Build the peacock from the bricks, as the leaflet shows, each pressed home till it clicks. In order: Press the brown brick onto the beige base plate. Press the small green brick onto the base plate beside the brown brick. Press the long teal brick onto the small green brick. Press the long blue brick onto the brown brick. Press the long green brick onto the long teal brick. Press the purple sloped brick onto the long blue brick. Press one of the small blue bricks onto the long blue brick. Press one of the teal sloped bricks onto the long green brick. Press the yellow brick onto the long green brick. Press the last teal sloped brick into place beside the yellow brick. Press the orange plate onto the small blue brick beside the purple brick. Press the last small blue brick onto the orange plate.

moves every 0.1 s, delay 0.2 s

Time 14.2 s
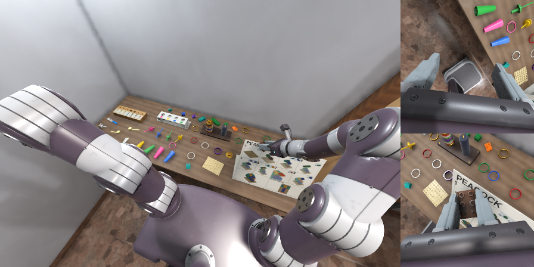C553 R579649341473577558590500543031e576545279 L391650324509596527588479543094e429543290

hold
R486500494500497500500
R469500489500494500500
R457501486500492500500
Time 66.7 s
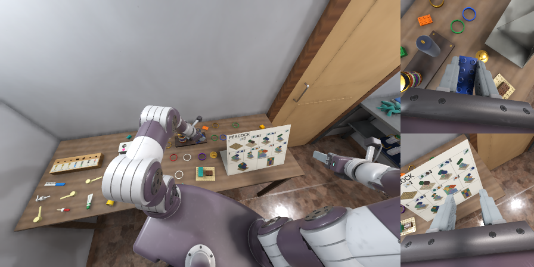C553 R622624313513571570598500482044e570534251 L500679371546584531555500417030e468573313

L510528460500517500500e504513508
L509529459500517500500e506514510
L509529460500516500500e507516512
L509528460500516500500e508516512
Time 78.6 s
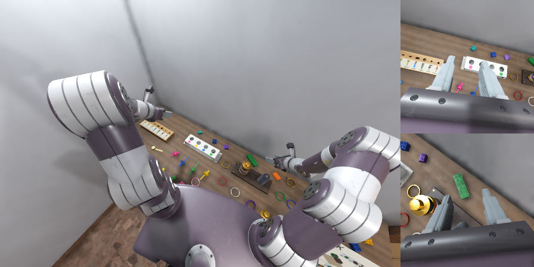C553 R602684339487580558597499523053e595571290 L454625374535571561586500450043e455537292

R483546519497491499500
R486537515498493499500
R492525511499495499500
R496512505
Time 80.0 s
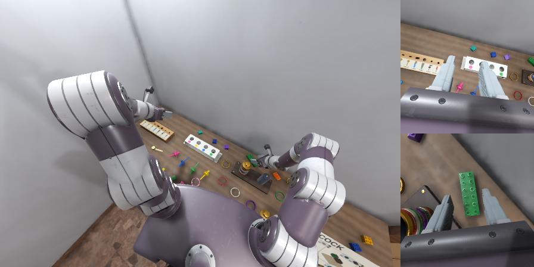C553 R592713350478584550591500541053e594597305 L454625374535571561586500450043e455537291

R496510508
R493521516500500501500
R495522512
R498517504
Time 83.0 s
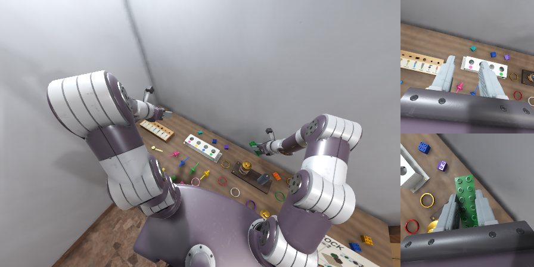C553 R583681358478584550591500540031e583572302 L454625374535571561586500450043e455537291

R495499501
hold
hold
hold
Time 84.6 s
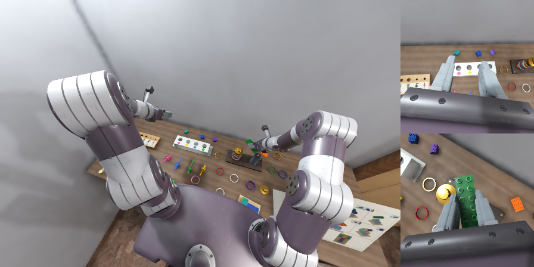C553 R578679360477584550591501541031e578569305 L454624374535571561586500450043e455537291

B475536420
B475536419
B475536419
B475534422
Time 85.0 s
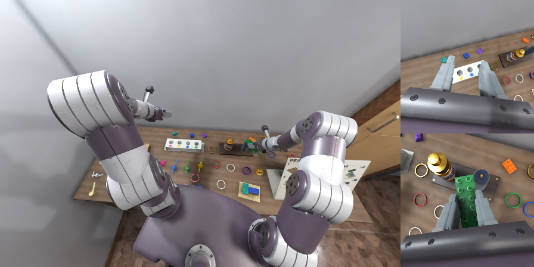C553 R578679360477584550591501541031e579569306 L454624375535571561586500450043e456537291

B476533426
B478531430
B480528435
B481525441
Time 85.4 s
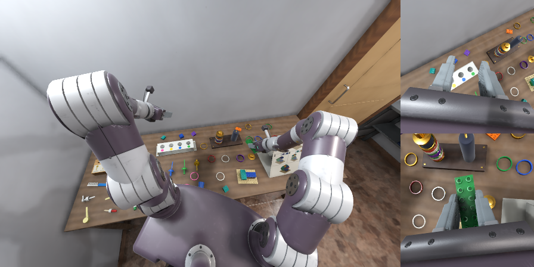C553 R579679360477584550591501541031e579569302 L455625374535571561586500450043e455537292

B483522449
B486519457
B489515465
B492511474
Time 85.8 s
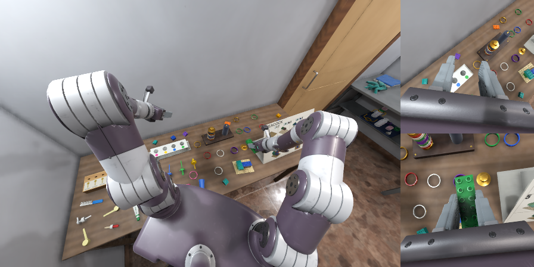C553 R579679360477584550591500541031e579569304 L455625374535571561586500450043e456537291

B494507484
B497503493
hold
hold
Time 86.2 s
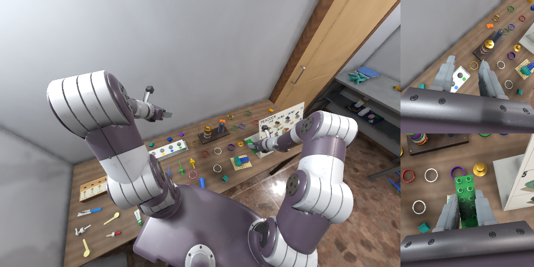C553 R579679360477584550591500541031e579569302 L455625374536571561586500450043e456537291

hold
hold
hold
hold
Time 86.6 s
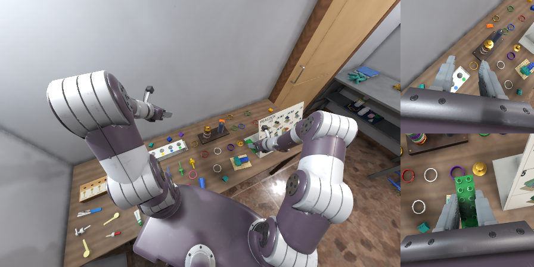C553 R578679360477584550591501541031e578569302 L454625374535571561586500450043e455537291

hold
hold
R493509495500502500500
R485520490500504500500
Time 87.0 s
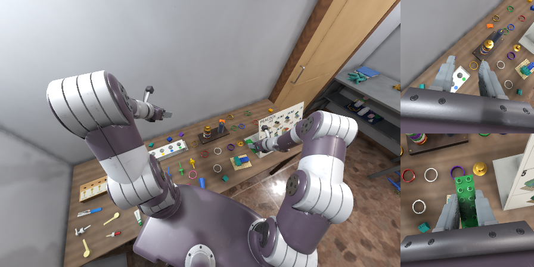C553 R578679360477584550591501541031e578569302 L454625374536571561586500450043e455537291

R480528487500506500500
R478531485501507499500
R476533483501508499500
R478532484500507500500
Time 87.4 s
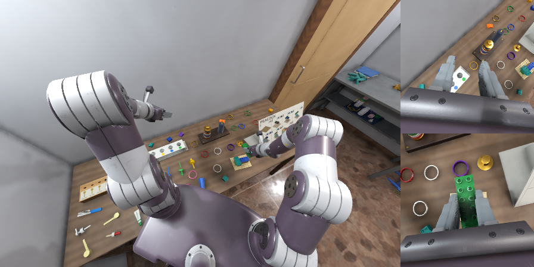C553 R572689356481584551594501534031e575574304 L454625374535571561586500450043e455537291

R482526487500506500500
R488517491500504500500
R494508495500502500500
hold
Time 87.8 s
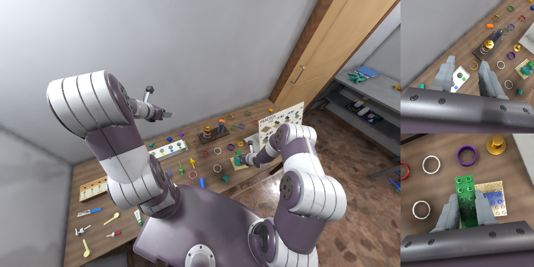C553 R563702350486584553597500525031e568584306 L455625374535571561586500450043e455537291

hold
hold
R502507502
R503515504
R502515503
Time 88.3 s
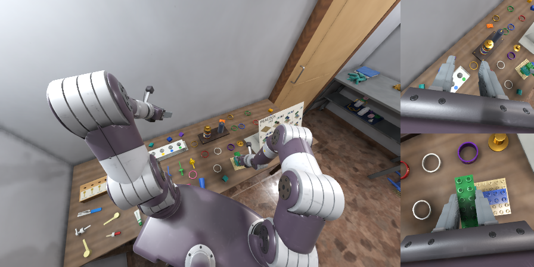C553 R562703350487584553597500524031e567586307 L455625374536571561586500450043e455537291

R501510501
R500505499
R500502498
R500501498
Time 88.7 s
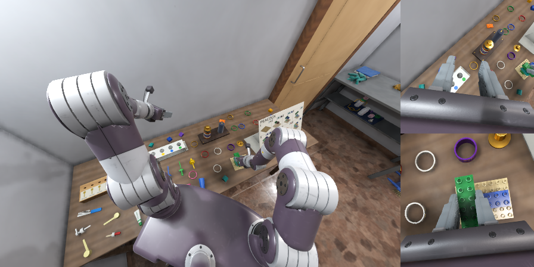C553 R563709351487584553597500524031e567592308 L454625374535571561586500450043e455537291

R501500499500501500500
hold
hold
R500500499
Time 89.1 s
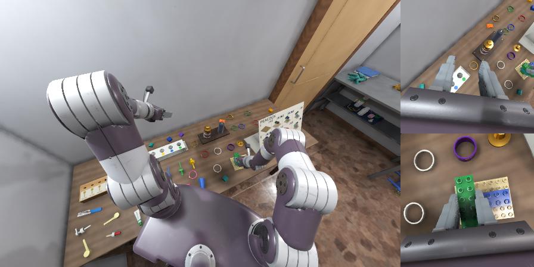C553 R563710351487584553597500524031e568593309 L455625374536571561586500450043e455537291

R499500499
R499500499500499500500
R500500500
R501501499
R500503499
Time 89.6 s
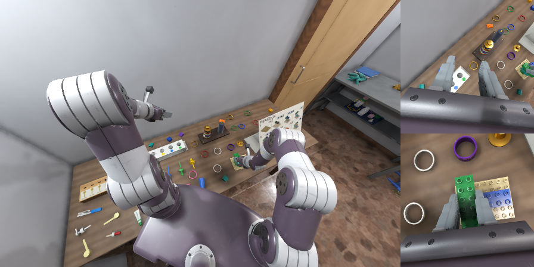C553 R563710351487584553597500524031e567593309 L455625374536571561586500450043e455537291

R500505499
R500507500
R500510500
R500513501
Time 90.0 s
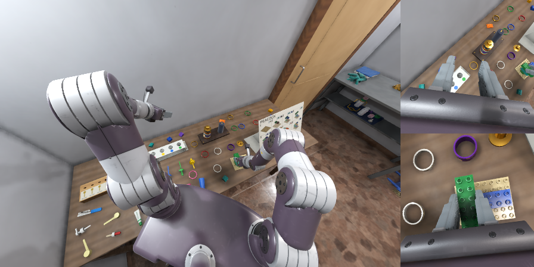C553 R563711352487584553597500524031e568594309 L455624374536571561586500450043e455537292

R500513501
hold
R500513501
hold
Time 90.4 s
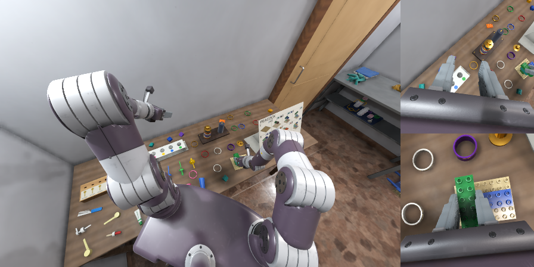C553 R563712353487584553597500524031e568596311 L455624375536571561586500450043e456537293

hold
R500508500
R500505499
R500502499
R500501499499500500513
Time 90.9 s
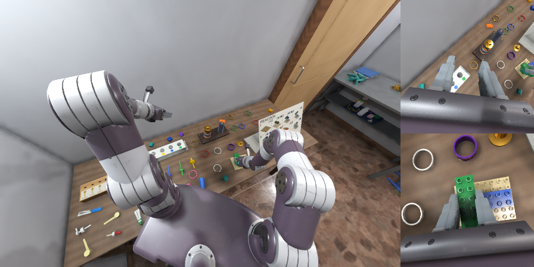C553 R563712352487583553597500524031e568595310 L455624375536571561586500450043e456537292

hold
R500499499
hold
R500497498
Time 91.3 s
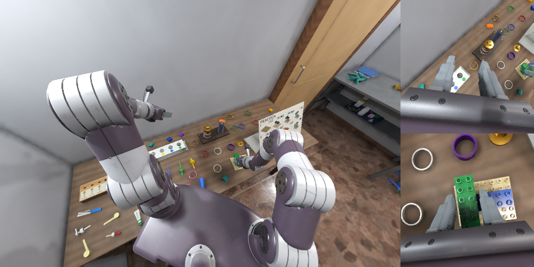C553 R563712351487584553597500524044e568595309 L455624374535571561586500450043e455537291

R500487499
R500477498
R502472493
R503472490
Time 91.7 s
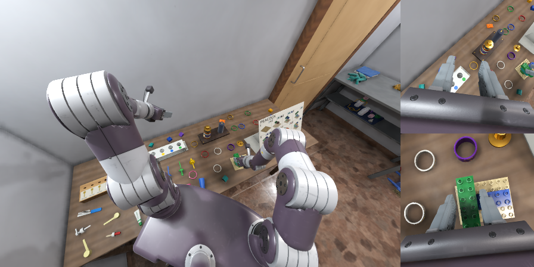C553 R563708351487584553597500524044e567593309 L454625374536571561586500450043e455537291

R502483492
R501494497
hold
hold
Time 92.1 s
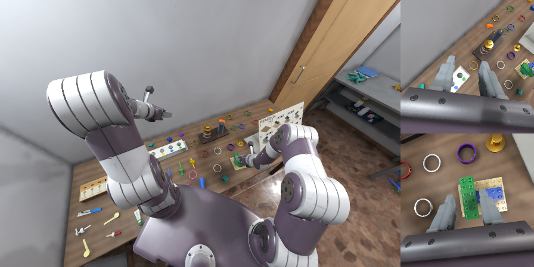C553 R563700348487584553597500524044e568583305 L455624374536571561586500450043e455537292

hold
hold
R509486495501503500500 L500513504500501500509
R519473492502506500500 L501529510
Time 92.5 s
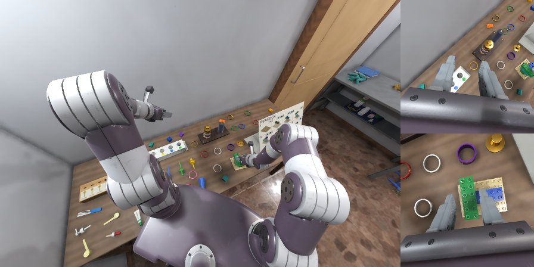C553 R563700348487584553597500524044e568583305 L455625374536571561586500450043e455537291

R526464490503508500500 L501540515499502501500
R530460489504509500500 L501545517499503501500
R532457488504509499500 L501548518499503501500
R532457488503509499500 L500548517499502501500
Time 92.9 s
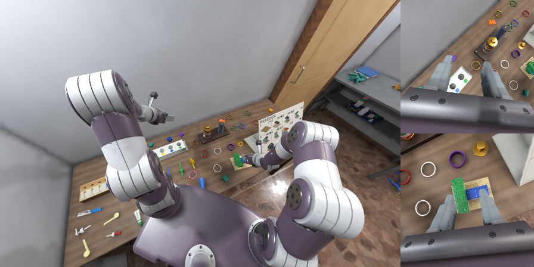C553 R572688345492582557599500515044e571574299 L455638380537572559585500447052e452542301

R532457487503510500500 L500548517500502501500
R532457487503510500500 L501548517500502501500
R532457488503510500500 L501548518499502501500
R532456488503510500500 L501548518499502502500
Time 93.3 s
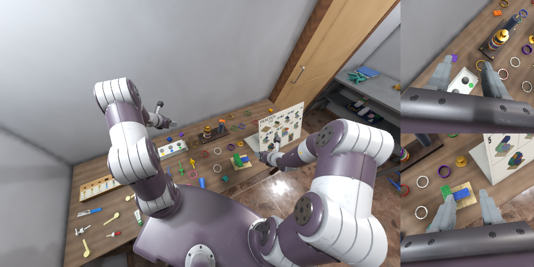C553 R585669340500579561600499501044e574560286 L455659388539573556582500443052e446556319

R533456487503510500500 L501549518500502502500
R533457487504510500500 L501548518500502501500
R533456487504510500500 L501548518499502501500
R532456487503510500500 L501548518499502501500
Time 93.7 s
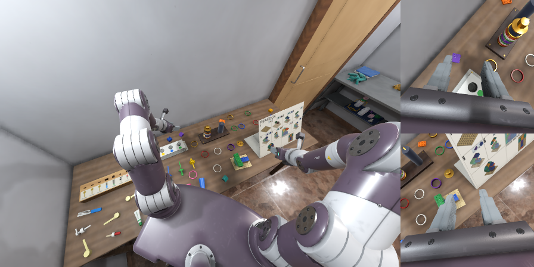C553 R597653336508576564599499488044e573547272 L456678395539575554580500441052e443573332

R533457487503510499500 L501548518500502501500
R532458488503509499500 L501546518500502501500
R526466490502508500500 L500536514500502501500
R518477492502506500500 L500525509
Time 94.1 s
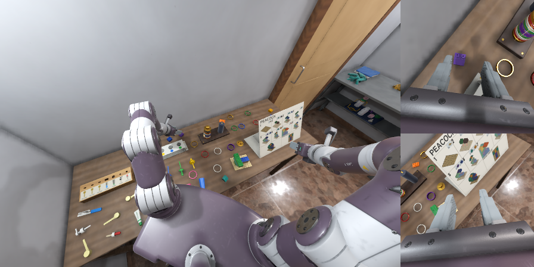C553 R613632330519572567596499473044e570538261 L457702404541576550578499437052e442594342

R510487495 L500513504
hold
hold
hold
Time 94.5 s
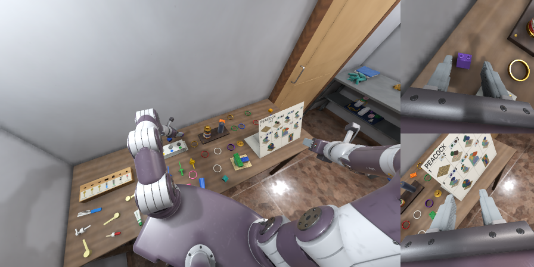C553 R619624327524571567594500466044e567535256 L457712407542576549577499436052e442607346

hold
hold
L501498500
hold
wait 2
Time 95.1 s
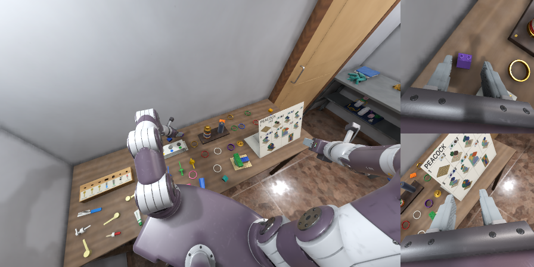C553 R619624327524570567594500466044e567535256 L457711408541576550577500436052e442606346

L503506504
L507513510
L509515512500500501500
L508515511
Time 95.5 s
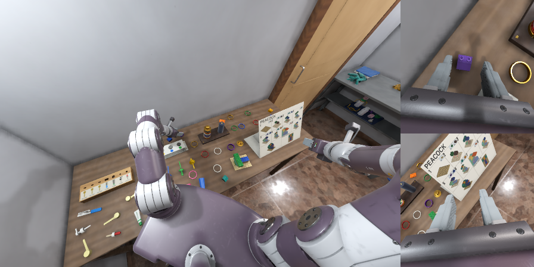C553 R619624327524570567594500466044e567535256 L458713409541576549577500436052e442608346

L504515506
L501515501
L499511500
L500506499
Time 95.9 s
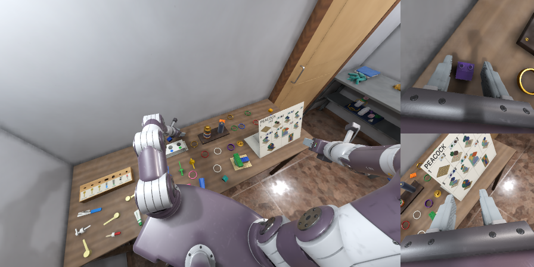C553 R619624327524571567594500466044e567535256 L460720413541577549577500436052e445616348

L500502499
hold
hold
L500499499500500500460
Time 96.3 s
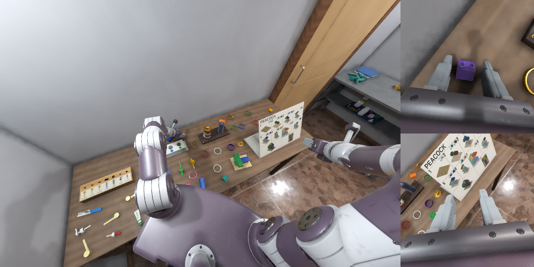C553 R619624327524570567594500466044e567535256 L460723413541577549577500436052e445620348

L500499499500500500460
L500499499500500500460
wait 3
L500498499500500500460
L500498499500500500490
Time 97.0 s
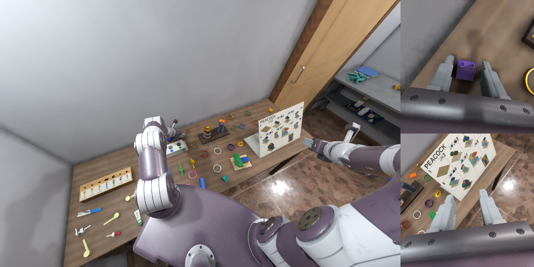C553 R619624327524570567594500466044e567535256 L460724413541577549577500436033e445620348

L500499499500500500490
L500499499500500500490
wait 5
L501483498
L503466494500501500500
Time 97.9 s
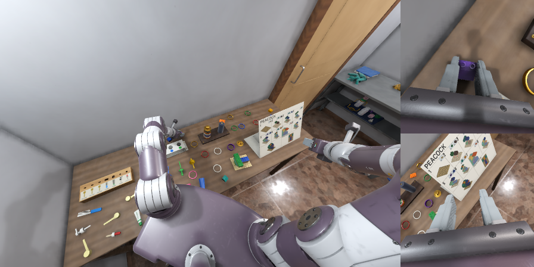C553 R619624327524570567594500466044e567535256 L460723413541577549577500436030e445620348

L508458483500504500500
L515458471500506500500
L520462463500507500500
L525468459499508499500
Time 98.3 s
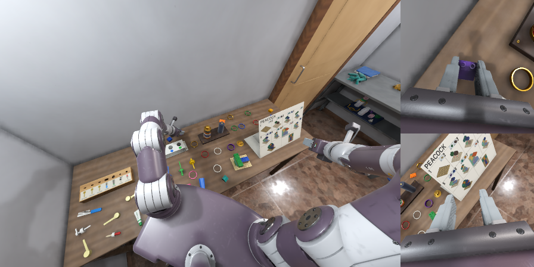C553 R619624327524571567594500466044e567535256 L461714411541577549576501435030e445608347

L534475460499509499500
L541482463499508499500
L547488467500508499500
L551492471500508500500
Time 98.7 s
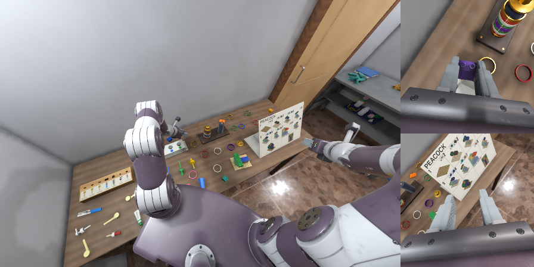C553 R619624327524570567594500466044e567535256 L472698395546577544568501427030e450590341

L553496474499508500500
L554498477499508499500
L554499478500508499500
L553499478500508499500
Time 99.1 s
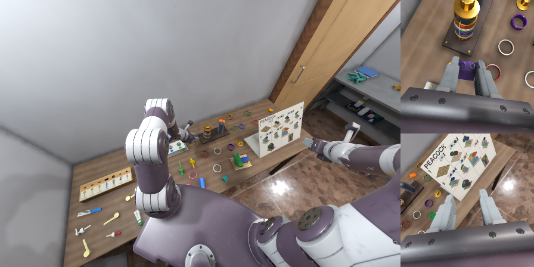C553 R619624327524570567594500466044e567535256 L493695382550577539560501420030e463585336

L554499477500508499500
L554499477500508499500
L554499478500508499500
L554499478500508499500e535501491
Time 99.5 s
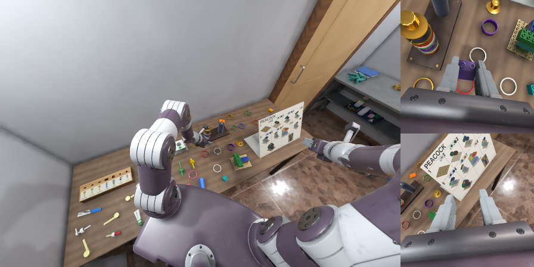C553 R619624327524570567594500466044e567535256 L515695373555577532551500414030e477584332

L554499478500508499500
L553499477500508499500
L553499477500508500500
L553501477500508500500
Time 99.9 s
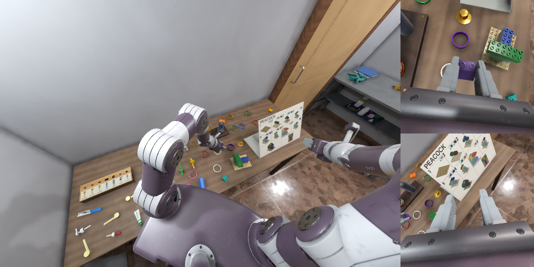C553 R619624327524570567594500466044e567535256 L538695364558577526540500409030e492586328

L553505478500508499500
L549509480500507499500
L534514485500506499500
L517516491500504499500
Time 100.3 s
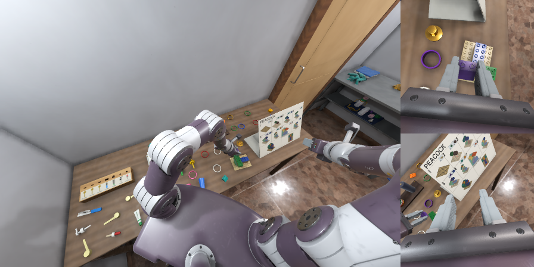C553 R619624327524570567594500466044e566535256 L558696356560577520531501405030e505589322

L506511496
hold
hold
hold
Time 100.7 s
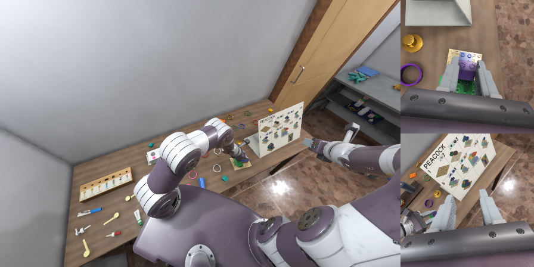C553 R619624327524571567594500466044e566535256 L571703351562577515524500403030e511596321

hold
hold
hold
L498499500
hold
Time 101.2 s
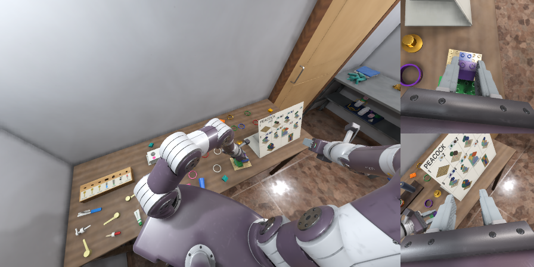C553 R619624327524570567594500466044e566535256 L571703351562577515524500403030e511596321

hold
hold
L501504500
L502509501
L501512500
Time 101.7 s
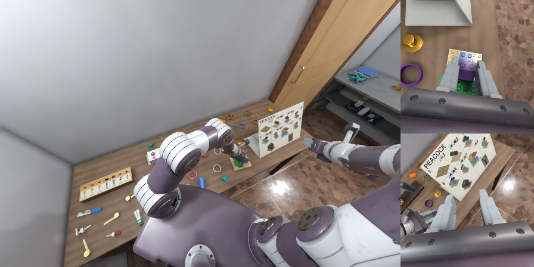C553 R619624327524570567594500466044e566535256 L571703351562577516524500403030e511596321

L500511500
L498510499
L497507499
L498505499
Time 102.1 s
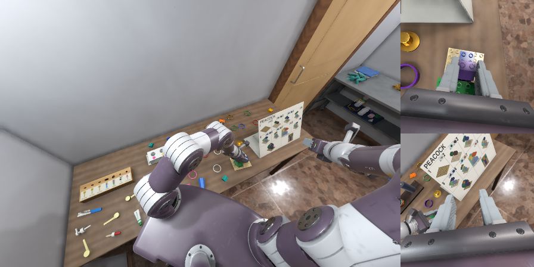C553 R619624327524570567594500466044e566535256 L572708351562577515524500403030e512601321

L499503500
hold
hold
hold
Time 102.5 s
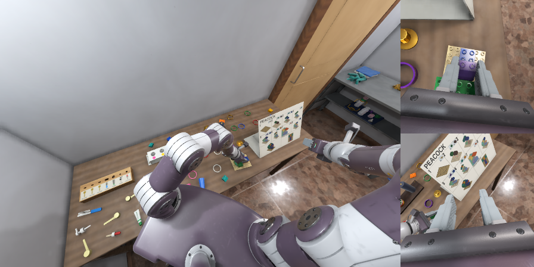C553 R619624327524570567594500466044e566535256 L572711351562577515524500403030e512604322

L498499499
L498500499
L498501499
L499503499
L500505499
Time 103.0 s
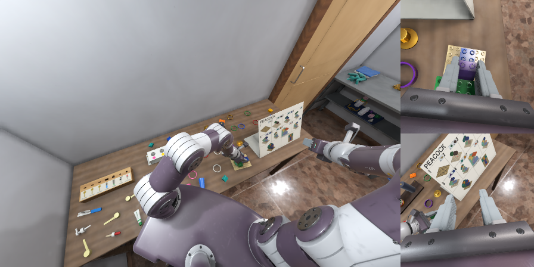C553 R619624327524570567594500466044e566535256 L571711351562577515524500403030e512604322

L500506500
L500509500
L501511500
hold
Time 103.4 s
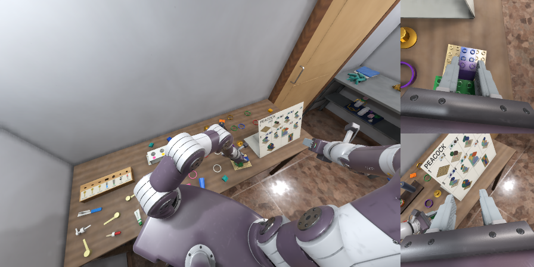C553 R619624328524570567594500466044e567535257 L572713352563576516524500403030e513606322

L500511499
L500512499
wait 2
L499508499
L498504499
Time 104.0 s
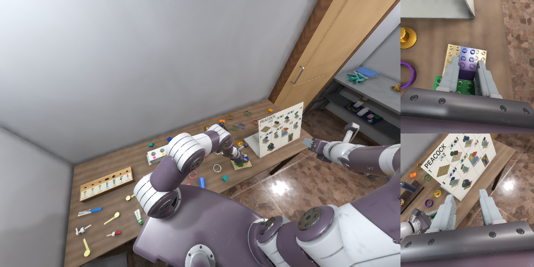C553 R619624328524570567594500466044e568535257 L573713353563576516524500403030e514606323

L498502499
L498500498500500501513
hold
hold
